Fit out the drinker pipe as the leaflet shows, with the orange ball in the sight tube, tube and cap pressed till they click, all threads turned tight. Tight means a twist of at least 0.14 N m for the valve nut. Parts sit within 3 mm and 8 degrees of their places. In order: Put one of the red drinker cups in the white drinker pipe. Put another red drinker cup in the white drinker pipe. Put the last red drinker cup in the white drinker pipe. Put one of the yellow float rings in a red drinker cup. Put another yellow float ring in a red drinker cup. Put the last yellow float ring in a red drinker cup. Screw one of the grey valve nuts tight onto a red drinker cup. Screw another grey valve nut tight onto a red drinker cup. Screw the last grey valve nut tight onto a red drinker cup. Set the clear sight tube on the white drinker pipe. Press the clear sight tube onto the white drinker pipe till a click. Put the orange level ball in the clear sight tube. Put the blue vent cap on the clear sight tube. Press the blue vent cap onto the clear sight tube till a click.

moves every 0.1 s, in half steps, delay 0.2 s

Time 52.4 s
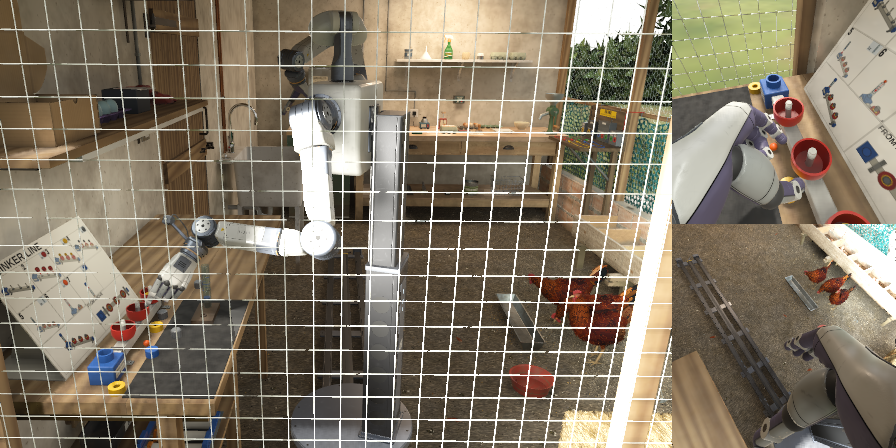C518 R465555753467592520582518555096t515488623i521606624m504606625r487607622l472604602e511479783 L381655567440580501503500600029t515484624i515422625m507457574r490460565l478461560e492617579

L519514394499508504500e523460455
L519514391500508503500e516460457
L519516391500508503500e507460459
L518516392500506503500e501458461
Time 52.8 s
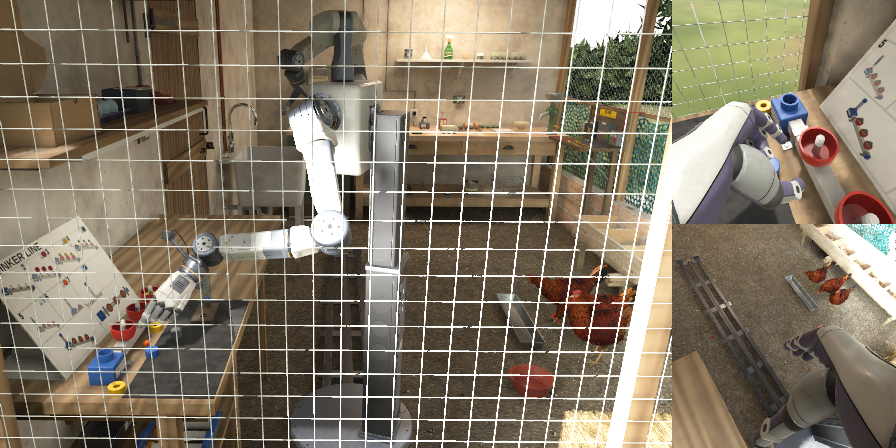C518 R465555753467592519582518555096t515488623i521606624m504606625r487607622l472604602e511479783 L385658544438579505508500600029t515484624i515422625m507457574r490460566l478461560e499608568

L517516394500506503500e492458460
L516516391499508504500e483458458
L517516397498508503500
L513514409499506502500
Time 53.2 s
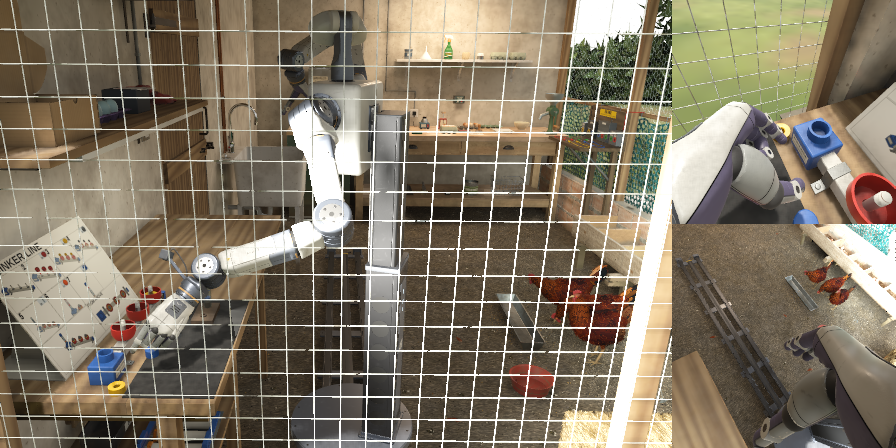C518 R465555753467592519582518555096t515488623i521606624m504606625r487607622l472604602e511479783 L388661520437577509514500599029t515484624i515422625m507457574r490460566l478461560e499599559

L508510437
L505504469
L502500494500500500500
hold
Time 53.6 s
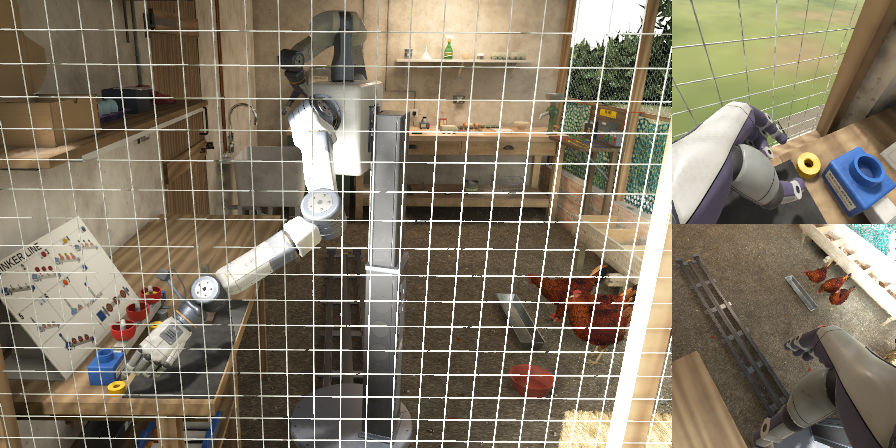C518 R465555753467592519582518555096t515488623i521606624m504606625r487607622l472604602e511479783 L391664501436576512518500598029t515484624i515422625m507457574r490460566l478461560e493591551

hold
L478524507
L456548510
L451552510
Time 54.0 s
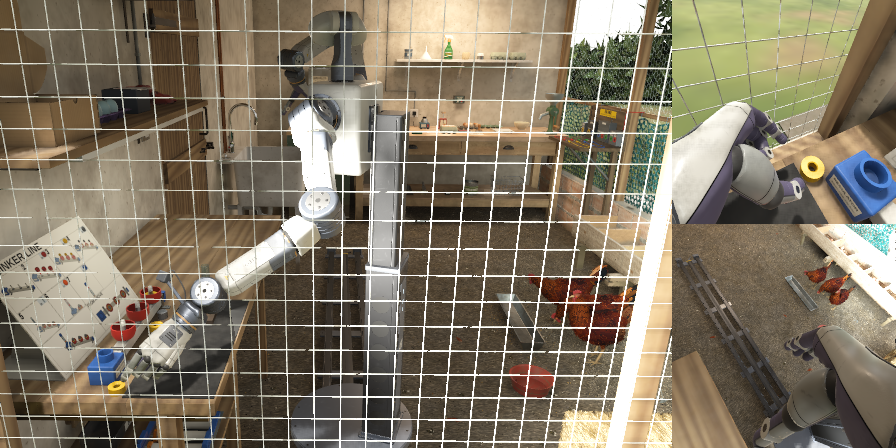C518 R465555753467592519582518555096t515488623i521606624m504606625r487607622l472604602e511479783 L392664500436576512519500598029t515484624i515422625m507457574r490460566l478461560e493590551

L461544509500500500500
L475530507
L485518504
hold
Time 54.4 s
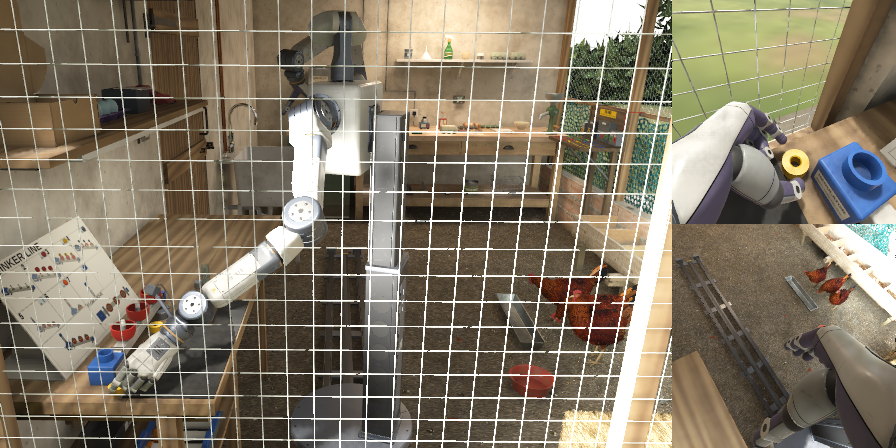C518 R465555753467592520582518555096t515488623i521606624m504606625r487607622l472604602e511479783 L382674502436576512519500598029t515484624i515422625m507457574r490460566l478461560e481598556

hold
hold
hold
Lt500495500i500505500
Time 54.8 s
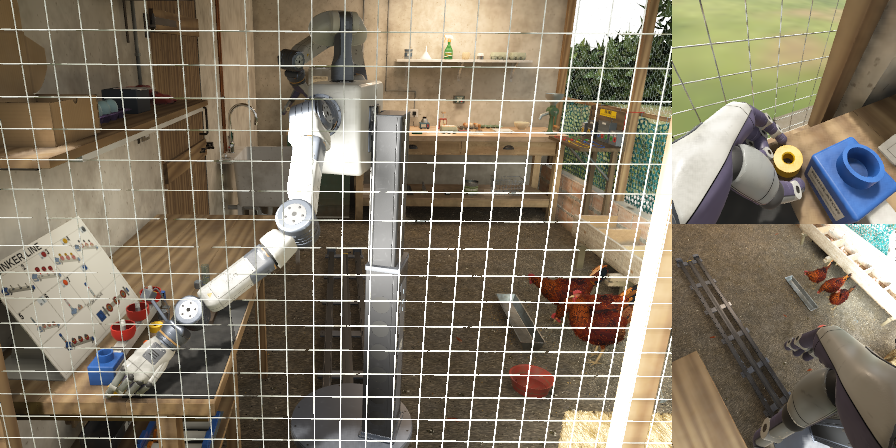C518 R465555753467592520582518555096t515488623i521606624m504606625r487607622l472604602e511479783 L381676503436576512519500598029t515484624i515422625m507457574r490460566l478461560e478600557

L500500500
Li500505500
Lt500496500i500505500
Li500505500
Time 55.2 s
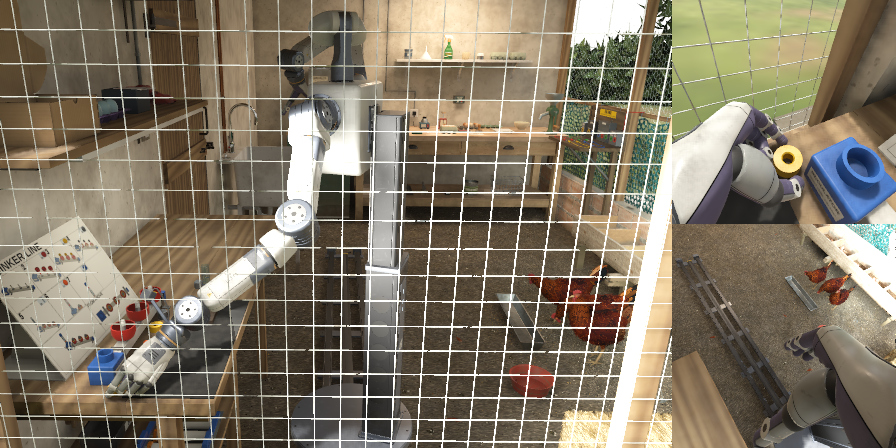C518 R465555753467592520582518555096t515488623i521606624m504606625r487607622l472604602e511479783 L381676503436576512519500598024t515481624i515426625m507457574r490460566l478461560e478600557

Lt500497500i500505500
Lt500499500i500502500
Lt500494499i500505499m500499499r500500499l501500499
Lt500490498i501509497m500500497r500500497l501500497
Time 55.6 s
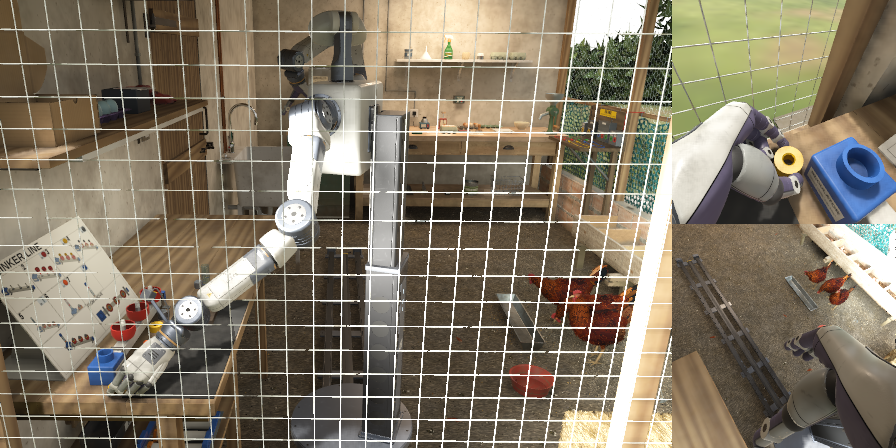C518 R465555753467592519582518555096t515488623i521606624m504606625r487607622l472604602e511479783 L381676503436576512519500598020t515478624i515430626m507457574r490460566l478461560e478600557

Lt500489498i501511497m500500497
L507492500t501488498i501511498m500500497r500500497l501500497
L522474501i501511498m500500497r500500497l501500497
L528454513m500500497
L523434536m500500497r500500497l500500498e572472482
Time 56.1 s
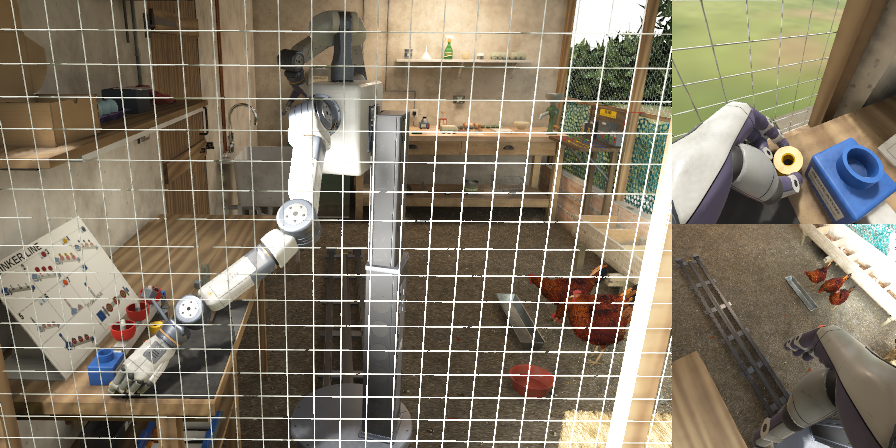C518 R465555753467592520582518555096t515488623i521606624m504606625r487607622l472604602e511479783 L381675503436576512519500598018t515477624i515431625m507457570r490460562l479461556e479599557

L508428557
L488436575m500500497r499499497l500499498
L472448583
L464454585e503512510
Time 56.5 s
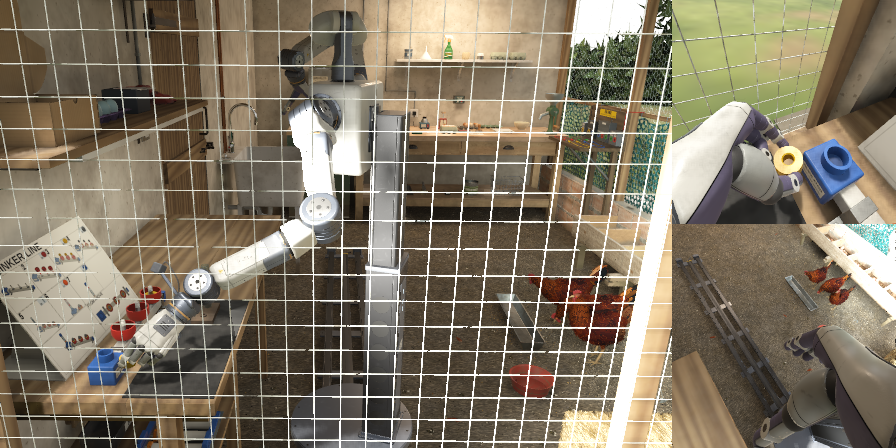C518 R466555753467592520582518555096t515488623i521606624m504606625r487607622l472604602e511479783 L385661512436576512518500598018t515477624i515431625m507456566r491460559l479461554e492595554

L458462586m500499498r500499499l500499499e490514510
L457470587e480522515
L461482583e474528519
L464500570m500499499r500498499l500499499e472528522
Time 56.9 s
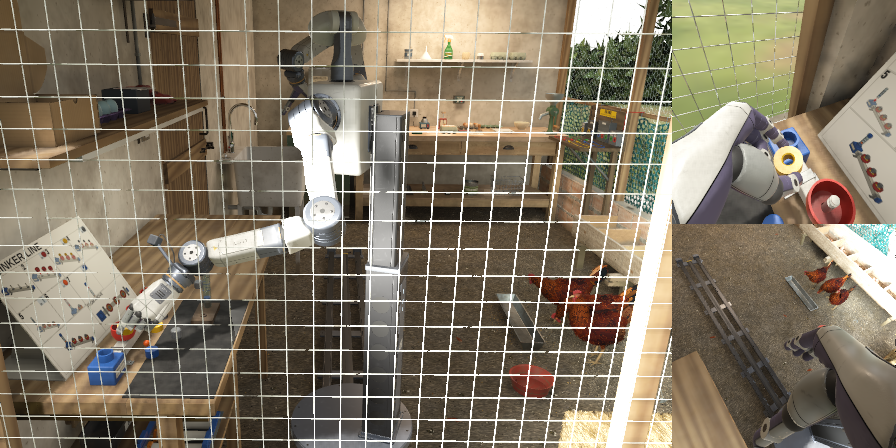C518 R465555753467592520582518555096t515488623i521606624m504606625r487607622l472604602e511479783 L377652530436576512518500598018t515477624i515431625m507456564r490459557l479459552e494597556

L474508547
L487506522
hold
hold
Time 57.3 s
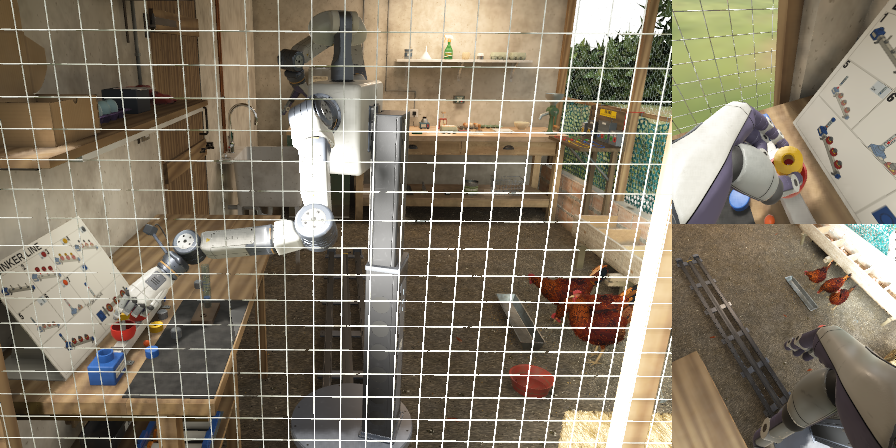C518 R465555753467592519582518555096t515488623i521606624m504606625r487607622l472604602e511479783 L371651543436576512518500598019t515477624i515431625m507455562r490457556l478458551e489603561

hold
hold
L498506499
L498514496500502500500
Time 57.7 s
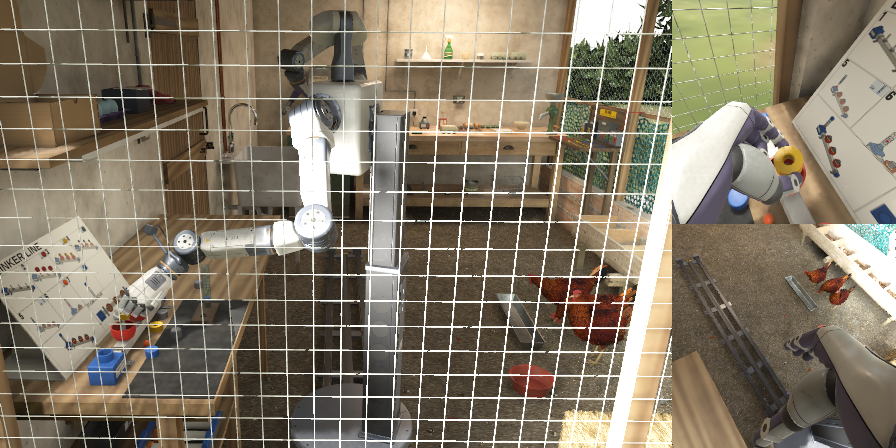C518 R465555753467592520582518555096t515488623i521606624m504606625r487607622l472604602e511479783 L371651543436576512518500598019t515477624i515431625m507455562r490457556l478458551e489604561

L498518496
L500520497
L500520500
L500518500
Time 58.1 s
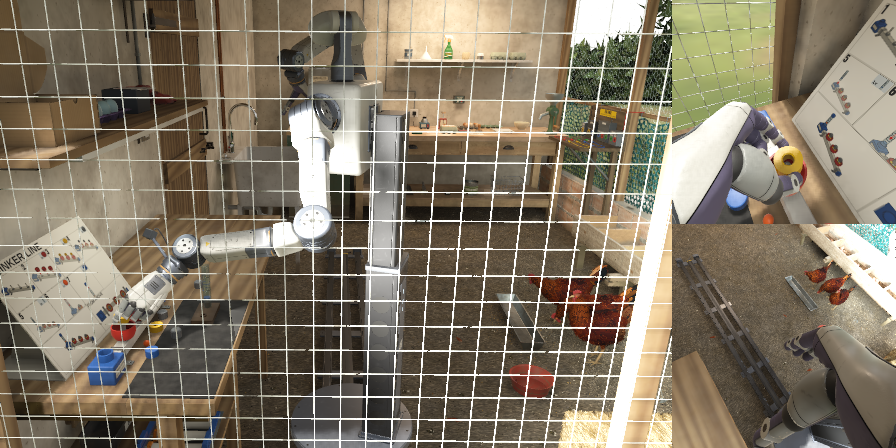C518 R465555753467592519582518555096t515488623i521606624m504606625r487607622l472604602e511479783 L370654543436576513519500598019t515477624i515431625m507455562r490457556l478458551e488604562

L500512500
hold
Lt500489497
L500500500
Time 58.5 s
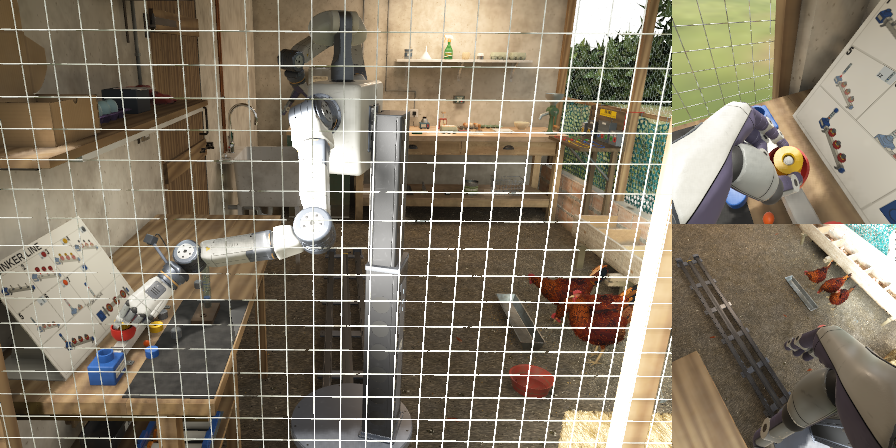C518 R465555753467592519582518555096t515488623i521606624m504606625r487607622l472604602e511479783 L370658543436576513519500598019t515477624i515431625m507455562r490457556l478458551e488606563

Lt500491498i502509498
Lt500497500i500503500
Lt501501500i500499500
Lt501503500i500497500
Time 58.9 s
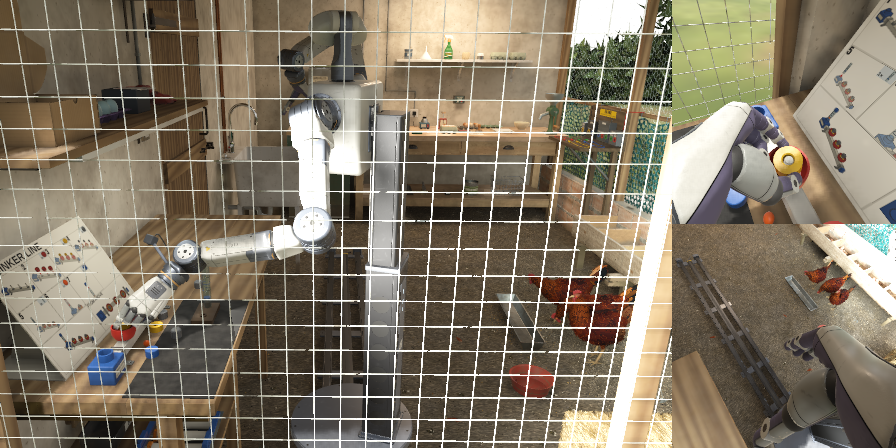C518 R465555753467592520582518555096t515488623i521606624m504606625r487607622l472604602e511479783 L371658543436576513519500598019t515477624i515431625m507455562r490457556l478458551e488606563

Lt500505500i500495500
Lt500507500i500492500m500501505r500502504l500502504
Lt500504500m500502507r500501504l500501503
Li500497500m499501508r500502507l501502505
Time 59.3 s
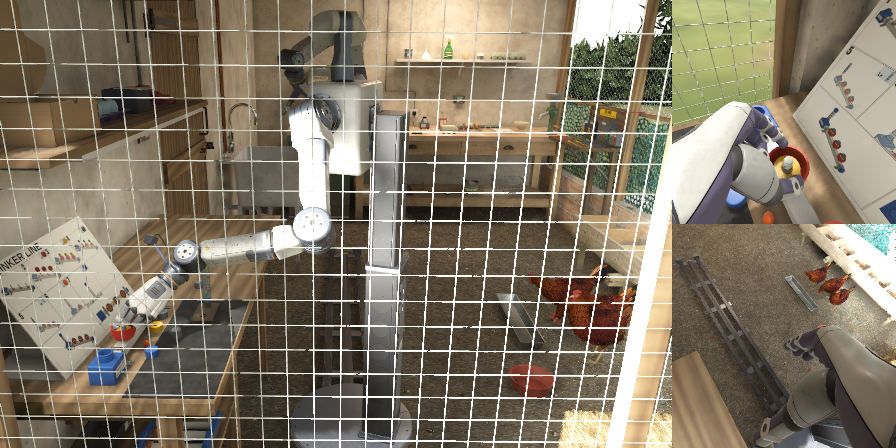C518 R465555753467592520582518555096t515488623i521606624m504606625r487607622l472604602e511479783 L370658543436576513519500598025t515481624i515427626m507455563r490457556l478458551e488606563

Lm499500506l500500503
Lm500500504r500501505l500500503
L499496502m500500503r500500502l500500502
L503480510499496494500r500500502
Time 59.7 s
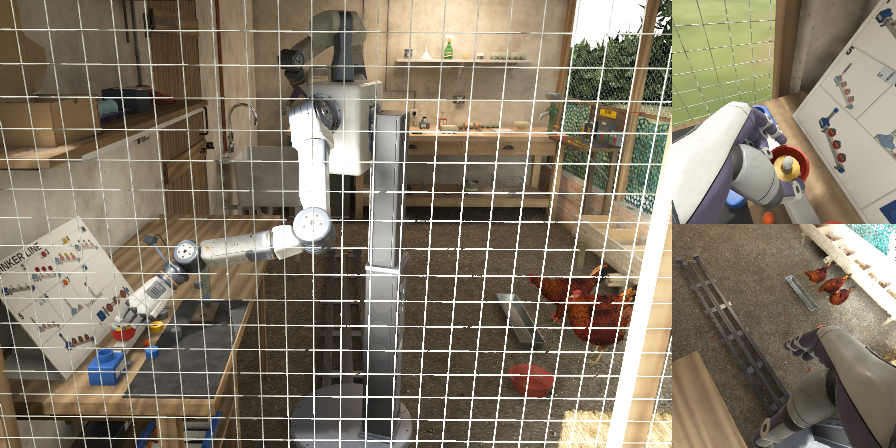C518 R465555753467592520582518555096t515488623i521606624m504606625r487607622l472604602e511479783 L370658543436576513519500598030t515484624i515422626m506456572r490460563l478460556e488606563

L508464520498492489500l501501502e497488488
L517470542497488480500e490494493
L526486560497484473500e481508506
L529502570496482470500e472520519
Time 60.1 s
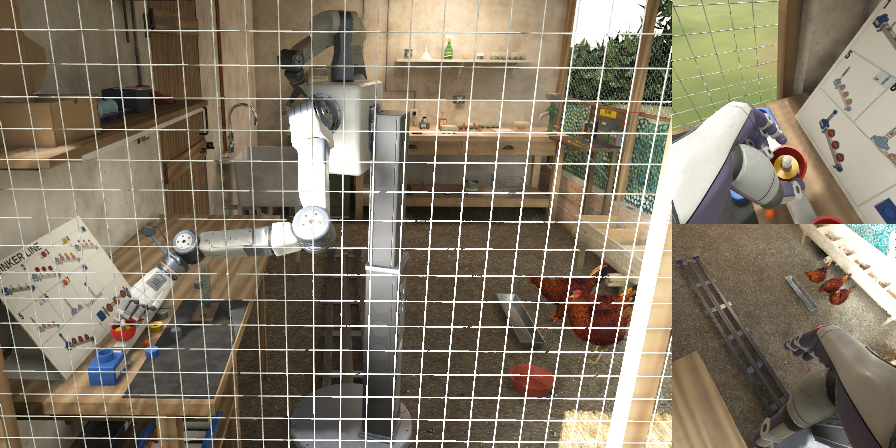C518 R465555753467592520582518555096t515488623i521606624m504606625r487607622l472604602e511479783 L372653546440579509515500599030t515484624i515422626m506456574r490460566l479461559e488605562

L526512570498482469500e464524526
L526522567500482468500e458526531
L527528566500482468500e457528536
L525528562501484471500
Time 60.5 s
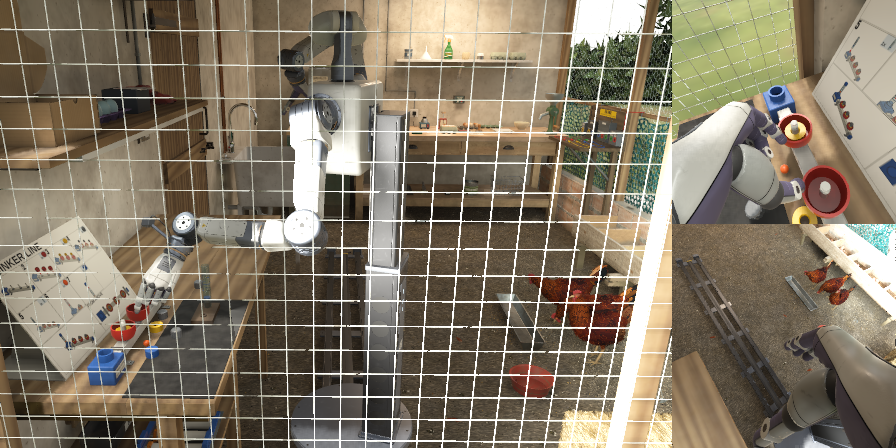C518 R465555753467592520582518555096t515488623i521606624m504606625r487607622l472604602e511479783 L378653558455589502504500600030t515484624i515422626m506456574r490460566l479461559e482608565

L521526557501486474500
L513516534502492484500
L503506512500496493500
hold
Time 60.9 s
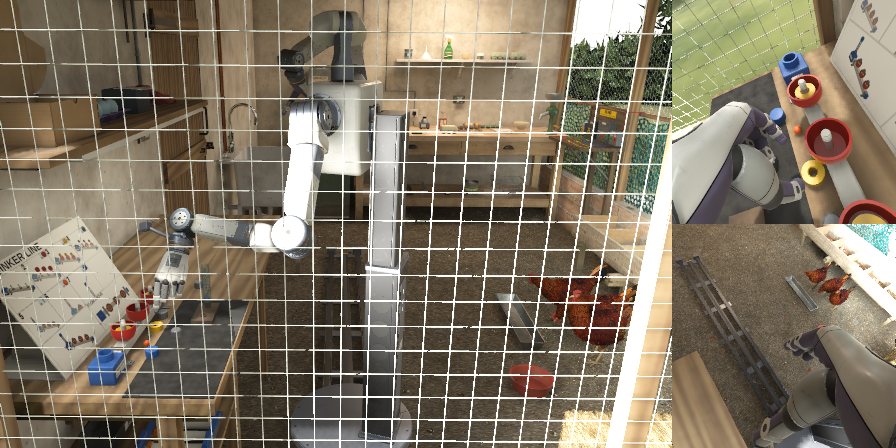C518 R465555753467592520582518555096t515488623i521606624m504606625r487607622l472604602e511479783 L384660572476597498491500600030t515484624i515422626m506456574r490460566l479461559e474614573

hold
L490534497502500501500
L478564497
L478568499
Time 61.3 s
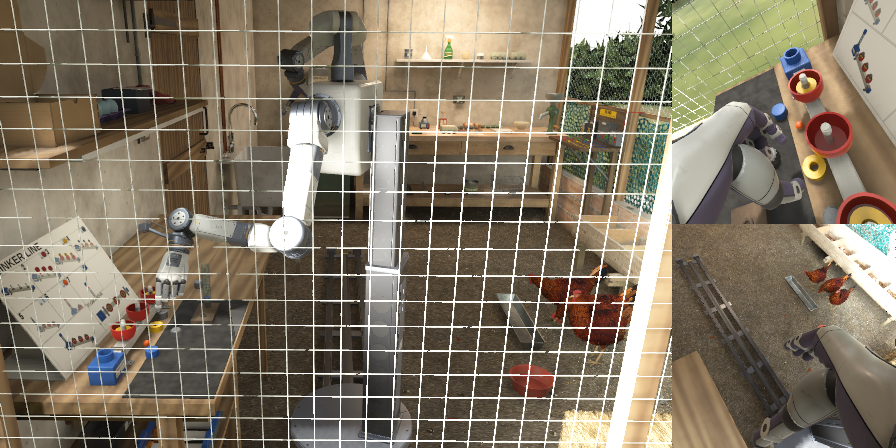C518 R465555753467592520582518555096t515488623i521606624m504606625r487607622l472604602e511479783 L384661572478597497490500599030t515484624i515422626m506456574r490460566l479461559e472614575

L484556501e486506512
L491538499
L495524497
hold
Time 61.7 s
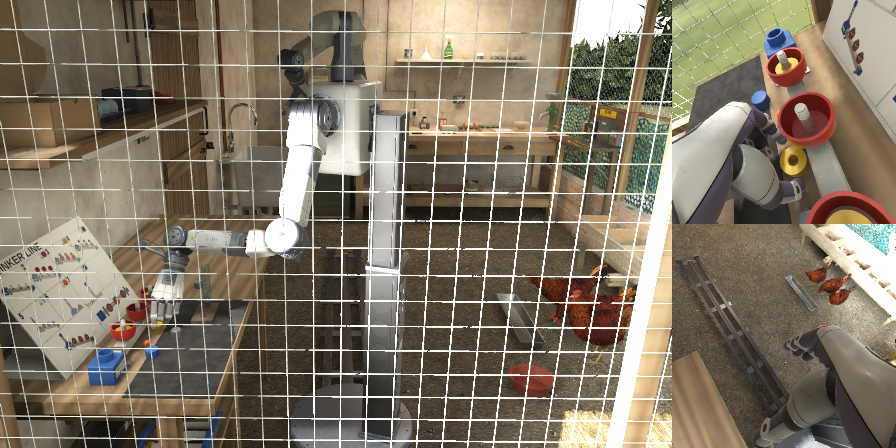C518 R465556753467592519582518555096t515488623i521606624m504606625r487607622l472604602e511479783 L380674572478597498490500599030t515484624i515422626m506456574r490460566l479461559e469617579

L500504500
L499500502
hold
hold
hold
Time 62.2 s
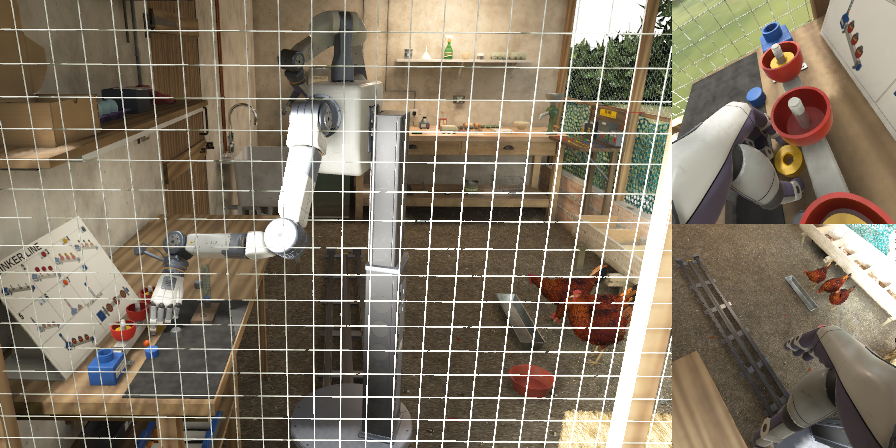C518 R465555753467592519582518555096t515488623i521606624m504606625r487607622l472604602e511479783 L380676572477597498490500599030t515484624i515422626m506456574r490460566l479461559e468617580

Lt500495500i500506499
hold
Li500506500
Lt500496500i500504500
Li500504500
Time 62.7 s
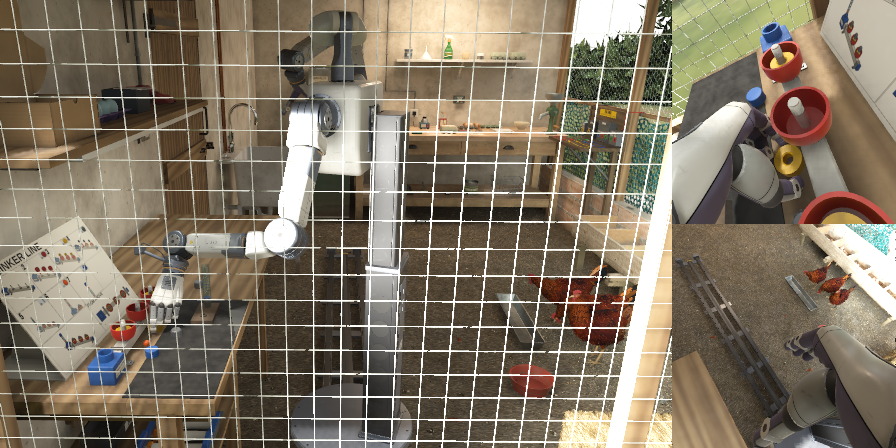C518 R465555753467592520582518555096t515488623i521606624m504606625r487607622l472604602e511479783 L380676572477597498490500599024t515481624i515426625m506456574r490460566l479461559e468617580

Lt500496500i500505500
Lt500499500i500502500
Lt500494499i501506499m500500498r500500498l500500499
Lt500490498i501510498m500500497r500500497l500500497
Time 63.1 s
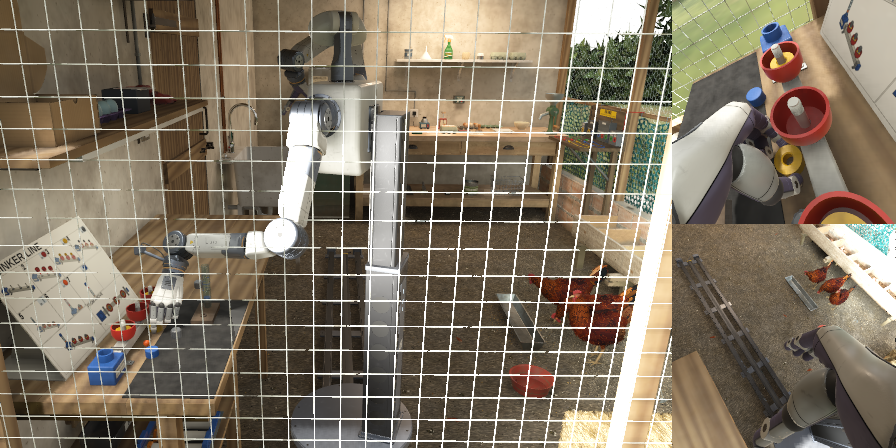C518 R465555753467592520582518555096t515488623i521606624m504606625r487607622l472604602e511479783 L380676572477597498490500599020t515478624i515429625m506456574r490460566l479461559e468617580

Lt500489498m500500497l501500497
L507492500t501488497i501512497m500500497r500500497l501499497
L520476500m500500497r500500497
L531454498t501488498m500500497r500500497l500500498
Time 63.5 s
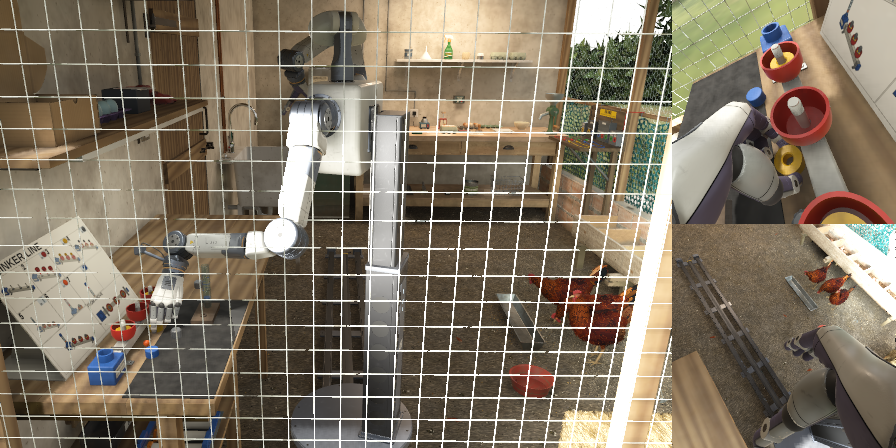C518 R465555753467592520582518555096t515488623i521606624m504606625r487607622l472604602e511479783 L380676572477597498490500599019t515477624i515431625m506456571r490460564l479461557e468617580

L537434497m500500497r500500497l500500498
L523422495
L499416492m500500497r500499497l500499498e495480472
L469424488e465478480
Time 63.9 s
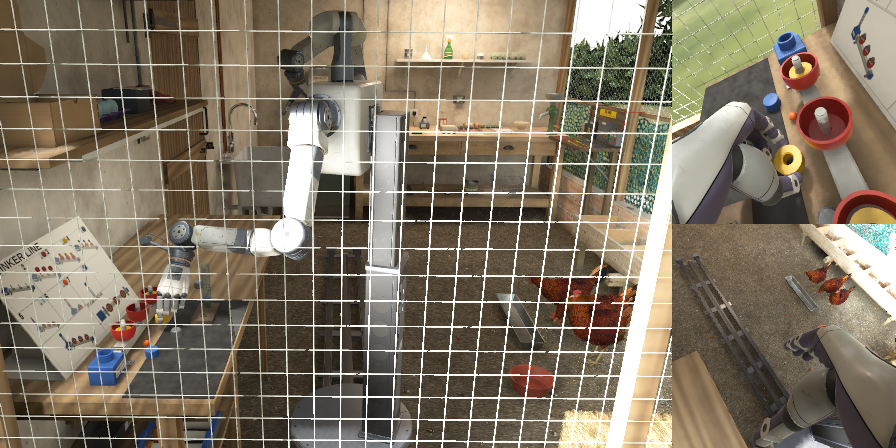C518 R465555753467592520582518555096t515488623i521606624m504606625r487607622l472604602e511479783 L386667572477597498490500599018t515477624i515431625m506456567r491460560l479460554e474616576

L440440487e440484494
L428466488m500499498r499499499l500499499e432490506
L434498490
L456512493
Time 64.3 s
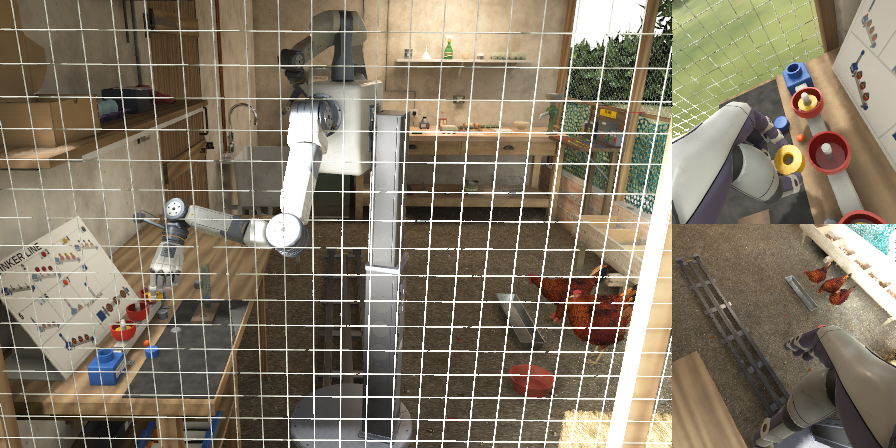C518 R466555753467592520582518555096t515488623i521606624m504606625r487607622l472604602e511479783 L380651569477597498490500599018t515477624i515431625m506456565r491459557l479459552e468612572

Lr500499499
L497500500
hold
hold
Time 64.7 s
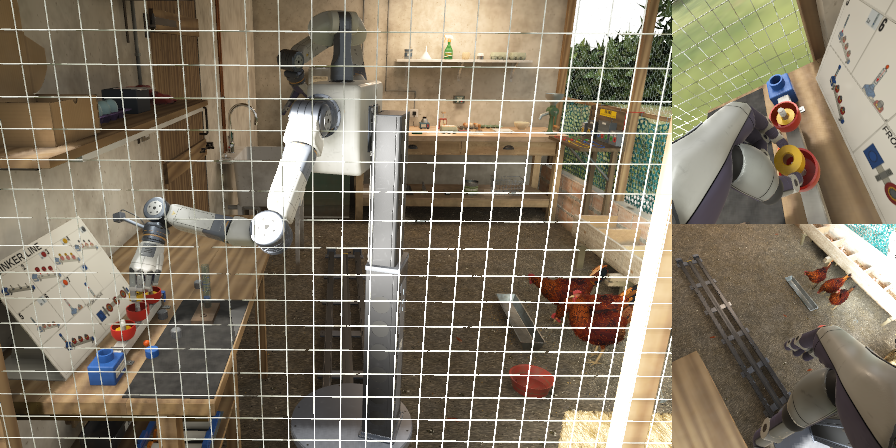C518 R465555753467592520582518555096t515488623i521606624m504606625r487607622l472604602e511479783 L370651568478597498490500599019t515477624i515431625m506455563r490458557l478459551e459611575

L500510500
L500516500
L500518500
L500518500
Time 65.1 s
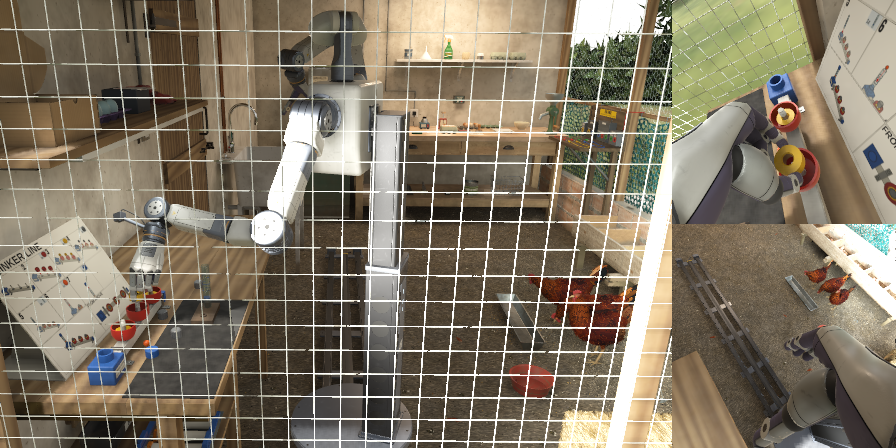C518 R465555753467592520582518555096t515488623i521606624m504606625r487607622l472604602e511479783 L370652568477597498490500599019t515477624i515431625m506455563r490458556l478459551e460611575

L500520500
L501518498
L500512500
hold
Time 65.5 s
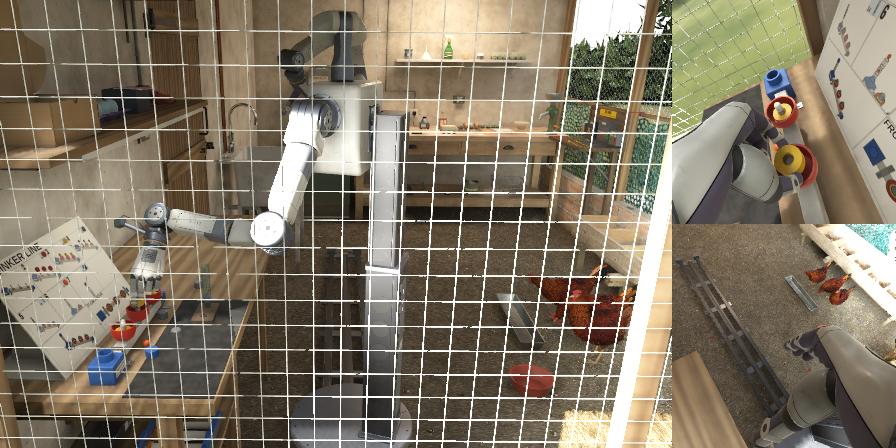C518 R465555753467592519582518555096t515488623i521606624m504606625r487607622l472604602e511479783 L370656568477597498490500599019t515477624i515431625m506455563r490458556l478459551e460612576

hold
hold
Lt499489498i502509498r500499499
Lt499499500i502499501m500503510r500499500
Lt500511502i503483503m499494540r500501502l500500501
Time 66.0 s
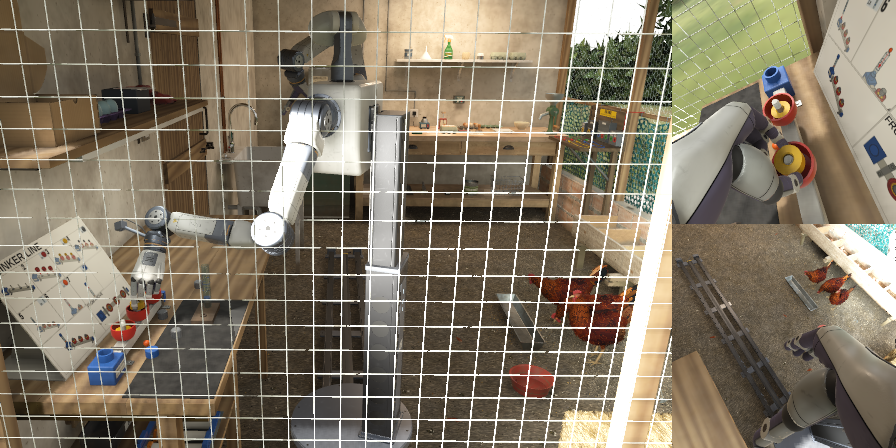C518 R465555753467592519582518555096t515488623i521606624m504606625r487607622l472604602e511479783 L370657568477597498490500599019t515477624i515431625m506455563r490458556l478459551e460613576

Lt500524501i506470500m499460558r500502506l500500503
Lt501528499i506475499m500444547r500502508l501503504
Lt501520498i503482497m501452520l500501504
Lt500514497i503491497m501477502r500500504
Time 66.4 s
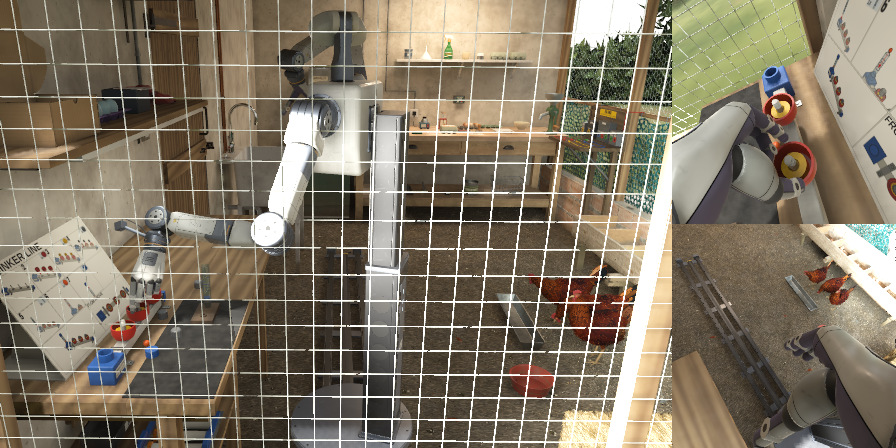C518 R465555753467592520582518555096t515488623i521606624m504606625r487607622l472604602e511479783 L370657568477597498490500599043t515488626i518413628m505448606r490459559l478459553e460613576

Lt500507498m501486499l500500502
Ll500500502
L507496497500502500500t500486501i501509500m500512500r500500501l501501503
L518484496500504497500t500483501i500510500m500512500
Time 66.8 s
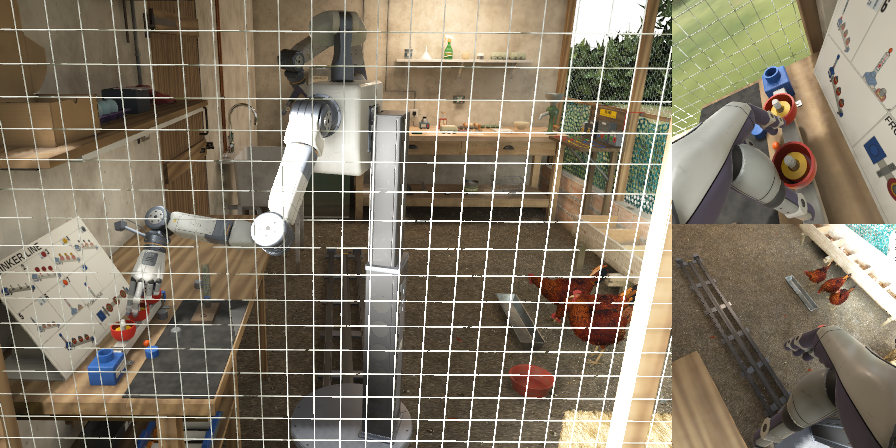C518 R465555753467592520582518555096t515488623i521606624m504606625r487607622l472604602e511479783 L370657568477597498490500599096t515511623i523398625m506399625r490460565l478460557e460613576

L537478490500506493500t500486501m500512500
L560486484500510486500t500488500i500509499m500512500e542482461
L576498480501516481500t500487500i500511500m500512500
L581506479502518480500t500488500i500511500m500512500
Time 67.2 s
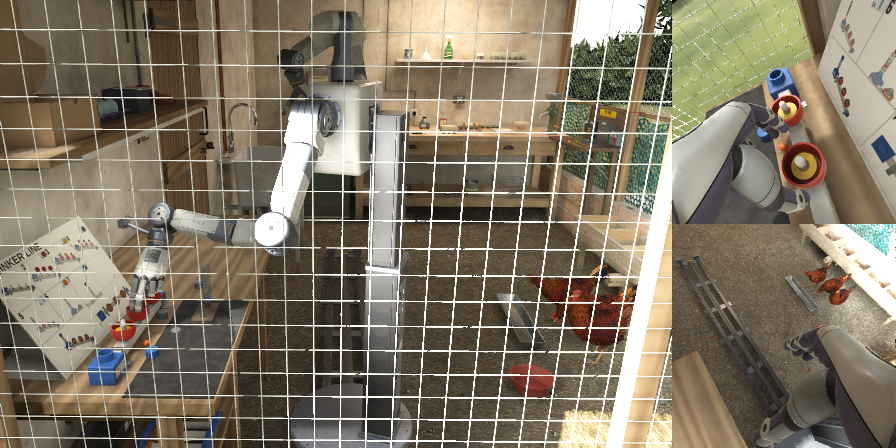C518 R465555753467592519582518555096t515488623i521606624m504606625r487607622l472604602e511479783 L374655567480598498493500600073t515496624i524408626m507408625r490460566l479461560e464612573

L580512481500516480500t500491500i500512500
L568514484498514482500t500498500i500505500m500505500
L548510488499510487500t500498500i500505500m500504500e533482477
L522504493i500502500m500502500
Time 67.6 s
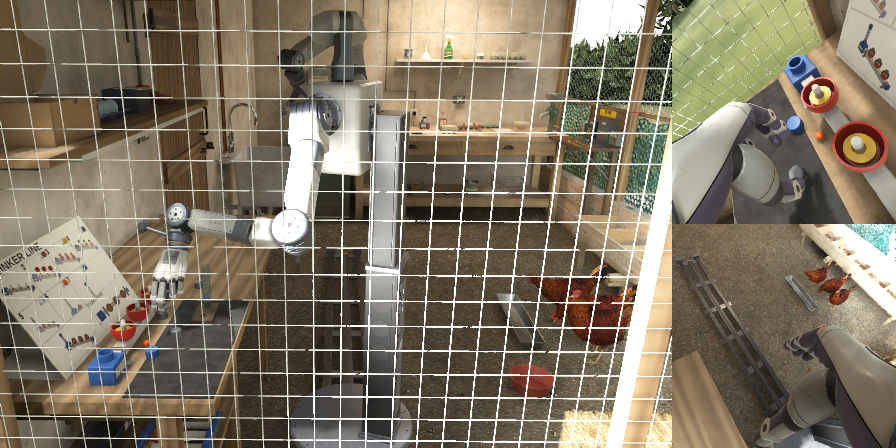C518 R465555753467592520582518555096t515488623i521606624m504606625r487607622l472604602e511479783 L392656563494600500504500600045t515482625i524422626m506422625r490460566l479461560e476607565

L506502499500502497500t500493499i500504499m500504499r500500498l500500498
Lt500498500i500502500m500501500r500500499l500500499
L497500500500500500500t500501500i501500500r499500500l500500501
Li500499500r500500501l500500501
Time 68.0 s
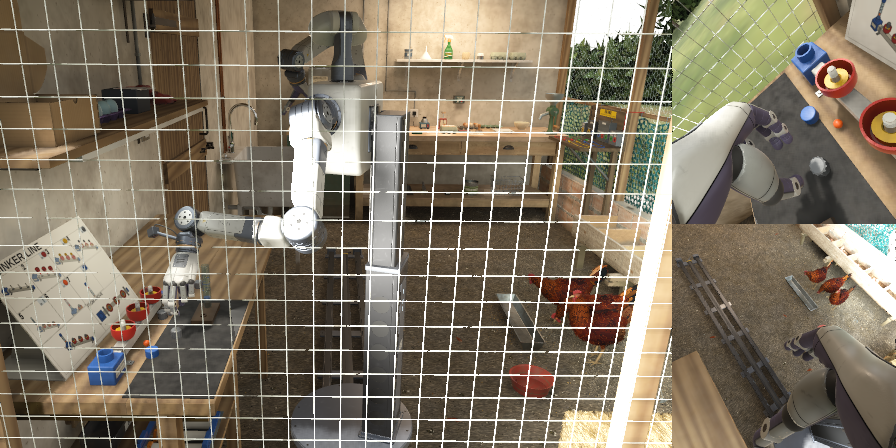C518 R465555753467592519582518555096t515488623i521606624m504606625r487607622l472604602e511479783 L399657561500600500509500600037t515479624i524427625m506426625r490460566l479461559e481605562

L500500500i500499500
L500500500
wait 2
L489536502
L482570502
